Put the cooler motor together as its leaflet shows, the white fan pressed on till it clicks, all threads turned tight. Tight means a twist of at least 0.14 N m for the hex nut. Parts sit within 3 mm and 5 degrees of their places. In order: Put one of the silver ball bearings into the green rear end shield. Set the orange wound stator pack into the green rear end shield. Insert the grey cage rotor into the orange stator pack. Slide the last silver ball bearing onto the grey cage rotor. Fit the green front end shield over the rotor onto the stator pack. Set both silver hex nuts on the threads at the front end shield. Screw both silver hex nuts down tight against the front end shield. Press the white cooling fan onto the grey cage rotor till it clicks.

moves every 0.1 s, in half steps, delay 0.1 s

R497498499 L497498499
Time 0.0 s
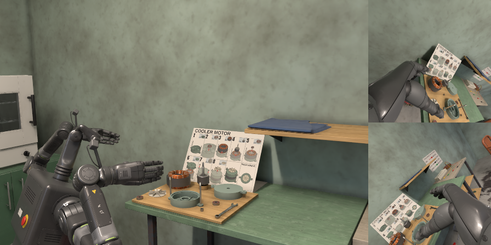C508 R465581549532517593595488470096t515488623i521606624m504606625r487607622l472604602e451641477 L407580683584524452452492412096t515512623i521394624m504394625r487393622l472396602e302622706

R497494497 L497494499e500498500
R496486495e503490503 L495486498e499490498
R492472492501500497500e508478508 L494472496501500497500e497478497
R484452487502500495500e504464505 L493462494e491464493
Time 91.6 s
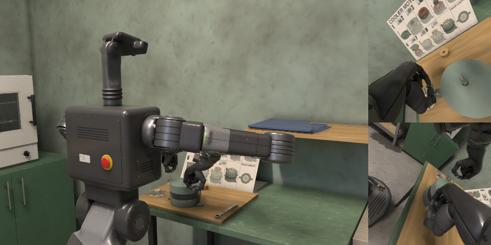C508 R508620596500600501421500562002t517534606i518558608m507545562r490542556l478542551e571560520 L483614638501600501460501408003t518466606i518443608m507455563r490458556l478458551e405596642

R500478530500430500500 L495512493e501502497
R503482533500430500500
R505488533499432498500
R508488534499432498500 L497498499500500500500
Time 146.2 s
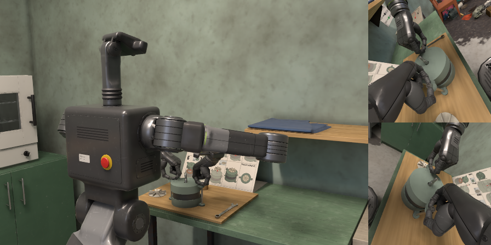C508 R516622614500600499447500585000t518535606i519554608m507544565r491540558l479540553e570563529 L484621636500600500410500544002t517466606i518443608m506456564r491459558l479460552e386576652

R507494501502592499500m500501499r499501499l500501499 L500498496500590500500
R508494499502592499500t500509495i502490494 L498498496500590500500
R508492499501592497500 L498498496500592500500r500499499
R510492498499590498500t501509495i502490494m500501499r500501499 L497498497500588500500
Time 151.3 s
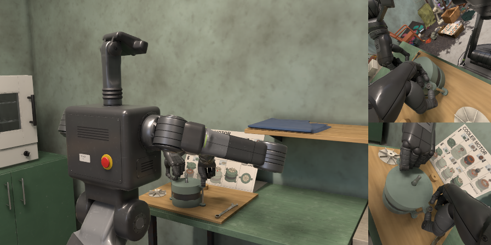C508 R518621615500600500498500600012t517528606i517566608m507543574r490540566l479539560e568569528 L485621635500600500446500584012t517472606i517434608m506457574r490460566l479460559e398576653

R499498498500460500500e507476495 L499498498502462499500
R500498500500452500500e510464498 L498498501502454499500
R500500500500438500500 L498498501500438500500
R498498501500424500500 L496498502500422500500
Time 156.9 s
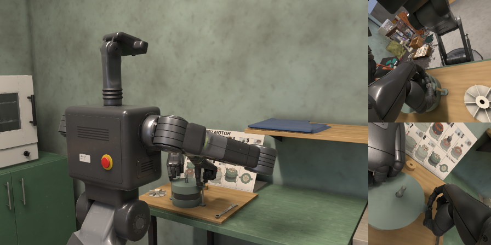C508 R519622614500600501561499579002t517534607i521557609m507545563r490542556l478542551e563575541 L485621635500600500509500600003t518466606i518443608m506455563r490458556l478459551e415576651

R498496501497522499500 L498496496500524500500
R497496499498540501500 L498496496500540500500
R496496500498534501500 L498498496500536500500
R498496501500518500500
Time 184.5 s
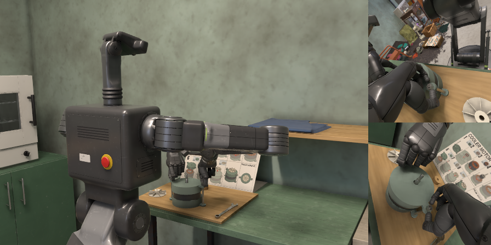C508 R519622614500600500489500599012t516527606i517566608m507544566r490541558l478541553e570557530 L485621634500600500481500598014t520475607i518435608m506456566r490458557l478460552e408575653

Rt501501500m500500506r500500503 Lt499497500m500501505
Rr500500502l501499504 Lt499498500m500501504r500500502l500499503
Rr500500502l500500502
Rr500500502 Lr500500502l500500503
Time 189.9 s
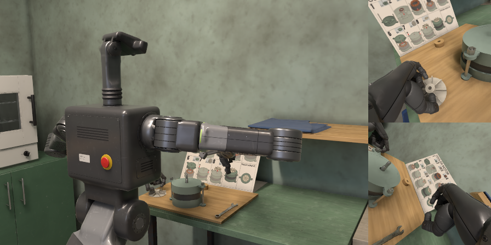C508 R542603610520590538482465592012t517528606i517566608m507544574r490540566l479539560e571554500 L467639653530593477428505430024t517481606i516425608m506457574r490460566l478461559e358579640

L498520501
L499510498
hold
hold
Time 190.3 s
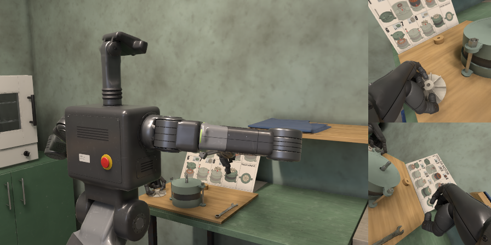C508 R542603610520590538482465592012t517528606i517566608m507544574r490540566l479539560e571554500 L467642653530593477428505430024t517481606i516425608m506457574r490460566l478461559e358581639

L500498500
hold
Lt500496500i500505500
hold
Li500505500
Li500505500
Lt501497500i501505500
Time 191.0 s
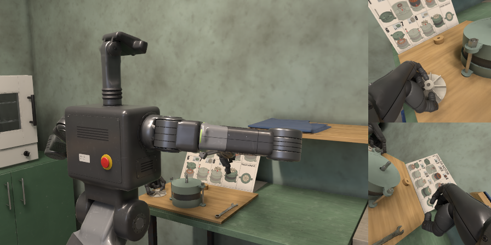C508 R542603610520590538482465592012t517528606i517566608m507544574r490540566l479539560e571554500 L467642653530593477428505430018t517477606i517430608m506457574r490460566l478461559e358581639

Li501505500
Lt501496500i501505500
Lt500496500i500506500
Lt500495499i500501499
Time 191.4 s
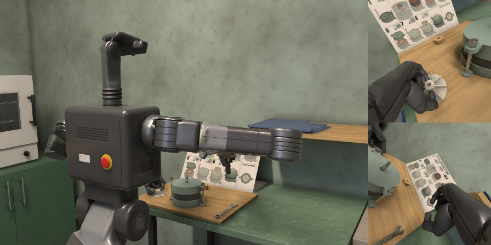C508 R542603610520590538482465592012t517528606i517566608m507544574r490540566l479539560e571554500 L467642653530593477428505430014t518475607i518435609m506457574r490460566l478461559e358581639

Lt500495499
Lt500494499
hold
Lt500495499i500502499
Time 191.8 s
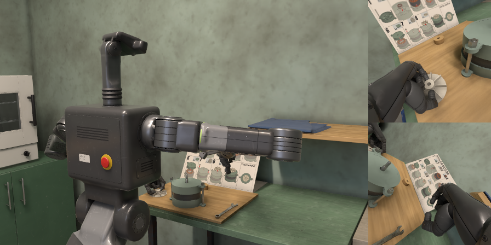C508 R542603610520590538482465592012t517528606i517566608m507544574r490540566l479539560e571554500 L467642653530593477428505430013t517473607i517433609m506457574r490460566l478461559e358581639

Li500502499
Li500502499
hold
Lt500499499i500502499
Lt500497498i501506498r500500499l500500499
Lt501493497i502509496m500500497r500500497l501500497
Lt501489496i502512495
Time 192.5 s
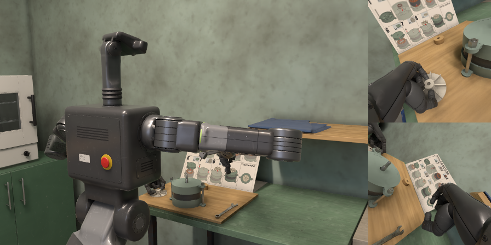C508 R542603610520590538482465592012t517528606i517566608m507544574r490540566l479539560e571554500 L467642653529593477428505430013t517472607i517432608m506457574r490460566l478461559e358581639

Lm500500497r500500497l501499497
Lm500500497r499500497
L500494500m500500497l500500498
L500484500m500500497r500500497l500500498
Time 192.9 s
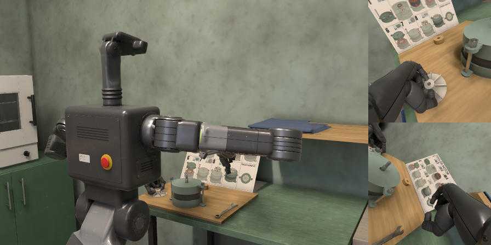C508 R542603610520590538482465592012t517528606i517566608m507544574r490540566l479539560e571554500 L467642653529593477428505430011t517472607i517434608m506457570r490460562l479460556e358581639

L506468504500502500500
L514450512500504500500t501494497i501507497m500500497r500499497l500499498e508474518
L527434512500508500500t501493497m500500497l500499498
L543420508500510500500
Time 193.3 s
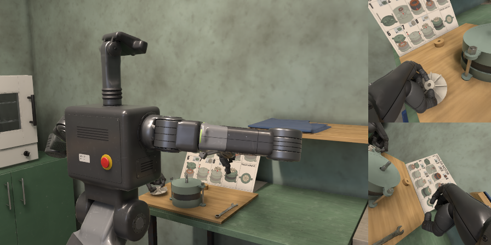C508 R542603610520590538482465592012t517528606i517566608m507544574r490540566l479539560e571554500 L468637654529593476428505431009t518470607i518435608m506457566r490459559l479460553e359579641

L558412493498512501500t500491496i501508496m500499498r500499498l500499498
L569410479500512500500i502509496
L576414465500512500500t501490496m500499499r500499499
L580422453500514500500i502510496m500499499r499498500
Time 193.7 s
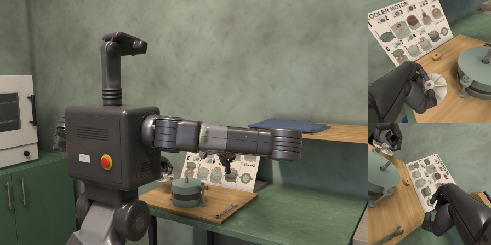C508 R542603610520590538482465592012t517528606i517566608m507544574r490540566l479539560e571554500 L478622654527593474423505436009t517470606i518435608m506456563r490458556l478458551e366576646

L581430440500514500500e584496529
Re502492504 L579440430500514500500e588496523
L571452422499512498500e586500518
L561466418499510498500
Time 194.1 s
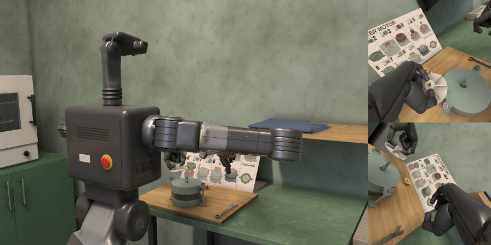C508 R542603610520590538483465592012t517528606i517566608m507544574r490540566l479539560e571554500 L493609643525593472418505444010t518470607i518435608m506455563r489457556l478458551e382575652

L542486421500510500500
L523500432500508500500
L507512449500506500500
L495518467499504498500
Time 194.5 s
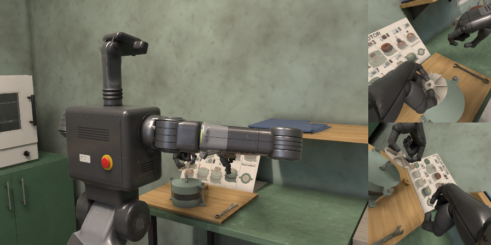C508 R542603610520590538482465592012t517528606i517566608m507544574r490540566l479539560e571553500 L502605628523593470414505449010t518470607i518435608m506455563r489457556l478458551e395577653

L492516482
hold
hold
hold
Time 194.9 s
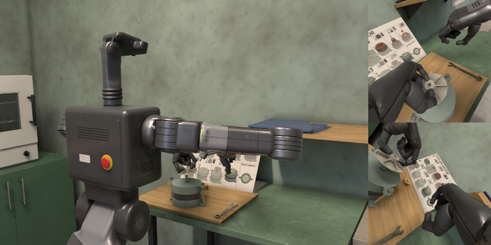C508 R542603610520590538482465592012t517528606i517566608m507544574r490540566l479539560e571553500 L502608624523592470413505451010t518470607i518435608m506455563r489457556l478458551e395580652

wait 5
L494500502503500501500
L493500505505500502500
L493502505
L496502502
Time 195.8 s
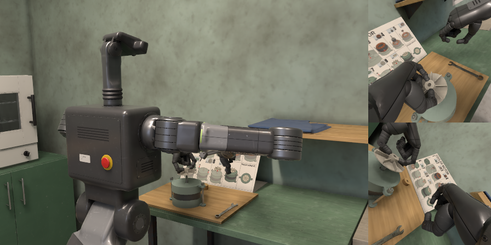C508 R542603610520590538482465592012t517528606i517566608m507544574r490540566l479539560e571553500 L501608624522593471413505451010t518470607i518435608m506455563r489457556l478458551e395579652

L497504499
L497504499
L498504501
L498506501
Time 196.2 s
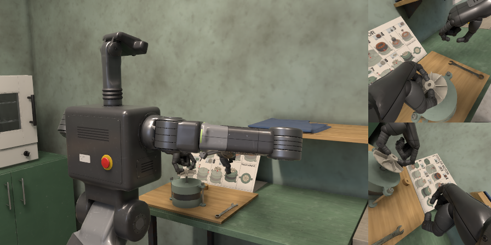C508 R542603610520590538482465592012t517528606i517566608m507544574r490540566l479539560e571553500 L501609624522593472413505451010t518470607i518435608m506455563r489457556l478458551e395580652

L498510501
L497514499
L497514499
L497514499
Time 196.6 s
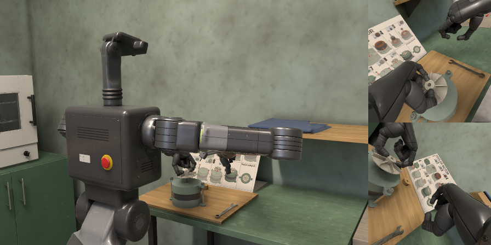C508 R542603610520590538482465592012t517528606i517566608m507544574r490540566l479539560e571553500 L501612624522593472413505451010t518470607i518436608m506455563r489457556l478458551e394581651

L498514501
L498514501
hold
L497506499
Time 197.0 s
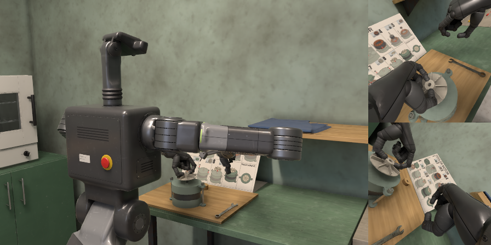C508 R542603610520590538482465592012t517528606i517566608m507544574r490540566l479539560e571553500 L501614625522593472413506451010t518470606i518435608m506455563r489457556l478458551e394582651

hold
hold
hold
L497504499
L497508499
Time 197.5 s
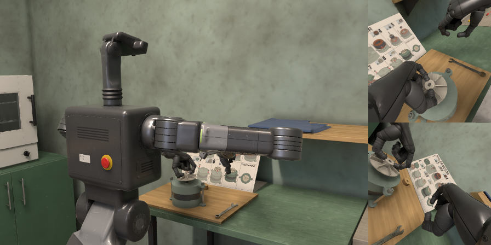C508 R542603610520590538482465592012t517528606i517566608m507544574r490540566l479539560e571553500 L501614624522593472413506451010t518470606i518435608m506455563r489457556l478458551e394582650

L497512499
L498514501
L498516501
L497520499
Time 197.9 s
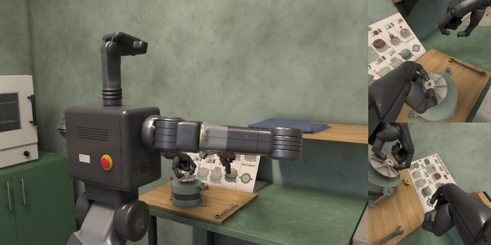C508 R542603610520590538482465592012t517528606i517566608m507544574r490540566l479539560e571553500 L501615624522593472413506451010t518470606i518435608m506455563r489457556l478458551e394583650

L497524499
L497528499
L497530499
L497530499
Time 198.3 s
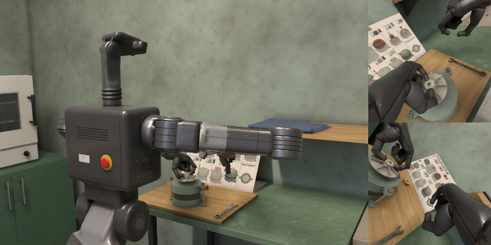C508 R542603610520590538482465592012t517528606i517566608m507544574r490540566l479539560e571553500 L501615624523593472413507451010t519470605i518435607m506455563r489457556l478458551e394583650

L498534501
L498536501
hold
L498532501
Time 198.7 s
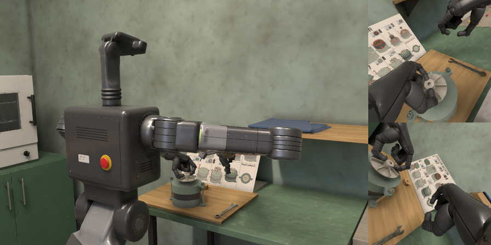C508 R542603610520590538482465592012t517528606i517566608m507544574r490540566l479539560e571553500 L501615624524593472413508451010t519470604i518434606m506455563r489457556l478458551e393584650

L498526501
L498520501
L498510501
L498502501e502492504
L498498501
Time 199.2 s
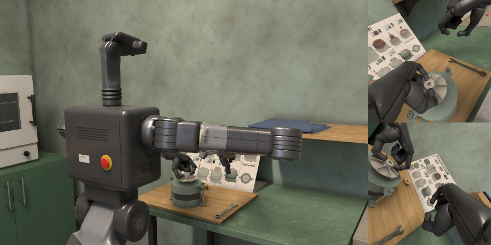C508 R542603610520590538482465592012t517528606i517566608m507544574r490540566l479539560e571553500 L501615624523593472413507451010t519470605i518435607m506455563r489457556l478458551e394583650

L497494499
L497492499
L497490499
Lt500489495i501511495
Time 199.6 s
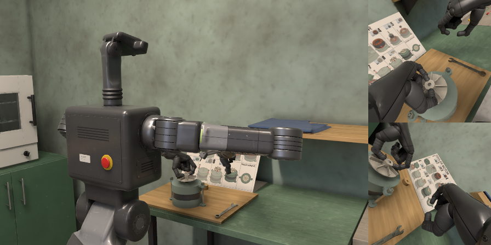C508 R542603610520590538482465592012t517528606i517566608m507544574r490540566l479539560e571553500 L501615624522593472413505451010t518470606i518435608m506455563r489457556l478458551e394582651

hold
hold
Lt501492496i502508496
Lt500498499i500502499
Lt500501500i500499500
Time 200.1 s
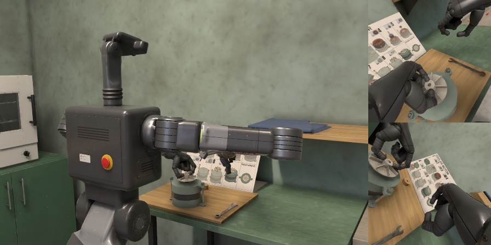C508 R542603610520590538482465592012t517528606i517566608m507544574r490540566l479539560e571553500 L501614624522593472413505451010t518470607i518436609m506455563r489457556l478458551e394582651

Lt500502500i500498500
Lt500502500i500498500
Lt500503500i500498500
Lt499506500i499494499m500501502r500501502l500501501
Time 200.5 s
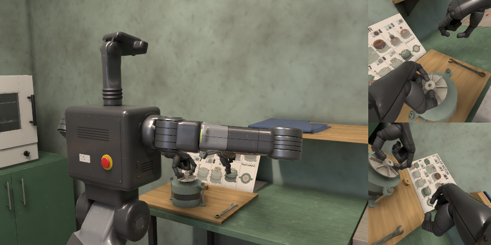C508 R542603610520590538482465592012t517528606i517566608m507544574r490540566l479539560e571553500 L501614624522593472413506451013t518472607i517433609m506455563r489457556l478458551e394582651

Lt499507500i499494499m500501506r500502503l500502504
Lr500502506l501502506
Lm500500506l500500504
L498496501m500500506r500500504l501500502
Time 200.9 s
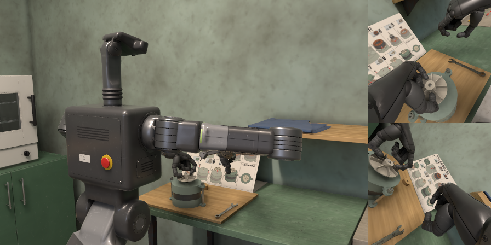C508 R542603610520590538482465592012t517528606i517566608m507544574r490540566l479539560e571553500 L501614624522593472413506451023t517480607i516427608m506456568r490459561l478460555e394582651

L498484501l500500502
L496470502m500500503r500500502
L491456504507502501500r500500502l500500502
L481450512514504503500
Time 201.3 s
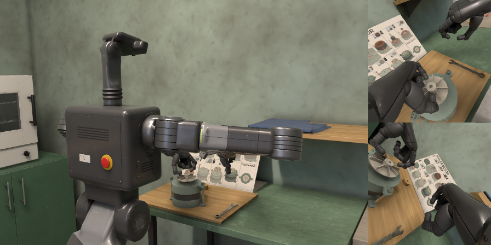C508 R542603610520590538482465592012t517528606i517566608m507544574r490540566l479539560e571553500 L501610625522593472413505451023t517480607i516427608m506456574r490459564l478460558e394581651

L463450526520506502500r500501501l501500501
L446458541527508502500
L429468552531510502500r500501501
L418474559534510503500l500501501
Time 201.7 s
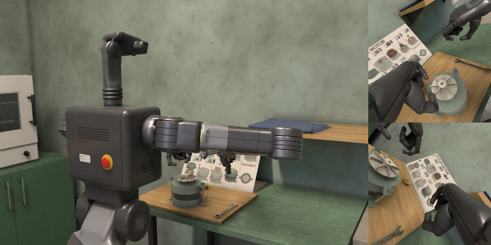C508 R542603610520590538482465592012t517528606i517566608m507544574r490540566l479539560e571553500 L493602631520597485411511456023t517480607i516427608m506456574r490460566l478460559e390574653

L414480563536510502500e402456490
L412486564535510500500e397456479
L413490565537510500500
L414494563536510498500l501500500
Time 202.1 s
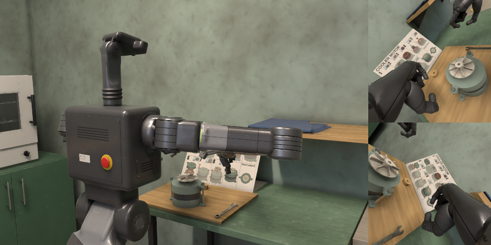C508 R542603610520590538482465592012t517528606i517566608m507544574r490540566l479539560e571553500 L477599644519598507408520465023t517480607i516427608m506456574r490460566l478461560e372566652

L419496560534510498500
L426498556530508498500
L437498546525508498500
L448500537521506498500
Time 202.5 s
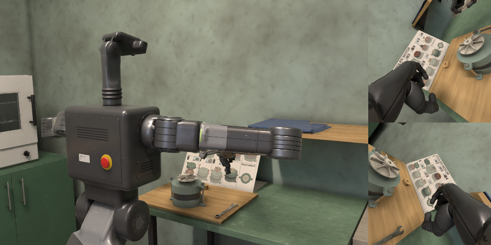C508 R542603610520590538482465592012t517528606i517566608m507544574r490540566l479539560e571553500 L462598656521594527407528476023t517480607i516427608m506456574r490460566l479461560e353560643

L462500527516504497500
L476500519510502498500
L487498510
hold
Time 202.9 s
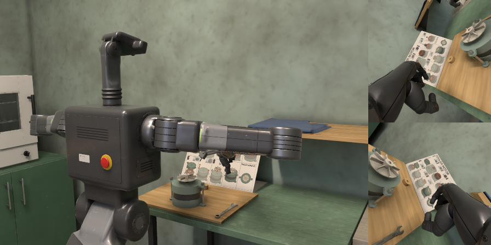C508 R542603610520590538482465592012t517528606i517566608m507544574r490540566l479539560e571553500 L456598661524591535407531482023t517480607i516427608m506456574r490460566l479461560e344556637

L500500500
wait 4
L502498499
hold
hold
hold
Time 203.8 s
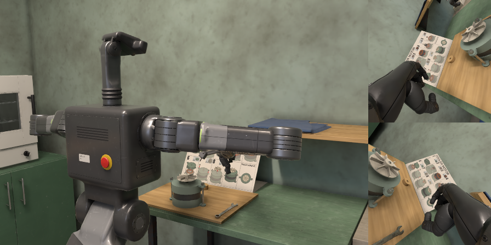C508 R542603610520590538482465592012t517528606i517566608m507544574r490540566l479539560e571553500 L456598661523591535407531482023t517480607i516427608m506456574r490460566l479461560e343556637

hold
hold
L502500499
hold
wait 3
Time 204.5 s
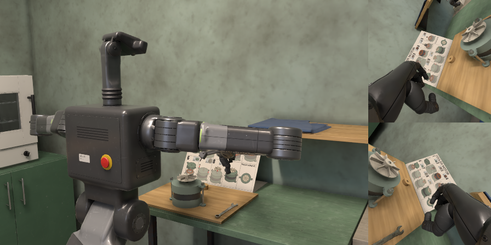C508 R542603610520590538482465592012t517528606i517566608m507544574r490540566l479539560e571553500 L456598661523591535407531482023t517480607i516427608m506456574r490460566l479461560e344556637

hold
L500498500
hold
hold
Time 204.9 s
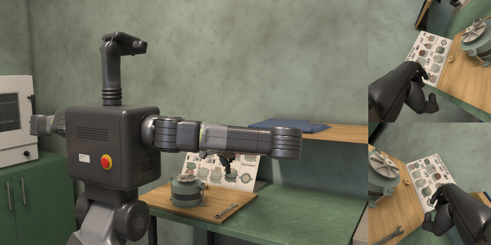C508 R542603610520590538482465592012t517528606i517566608m507544574r490540566l479539560e571553500 L456598661523591535407531482023t517480607i516427608m506456574r490460566l479461560e344556637

hold
hold
hold
hold
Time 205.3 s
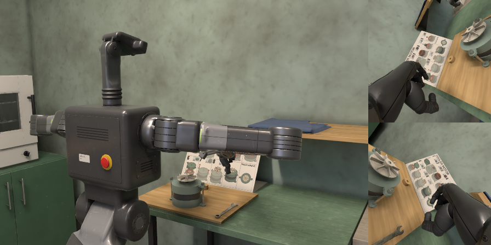C508 R542603610520590538482465592012t517528606i517566608m507544574r490540566l479539560e571553500 L456598661523591535407531482023t517480607i516427608m506456574r490460566l479461560e344556637

done
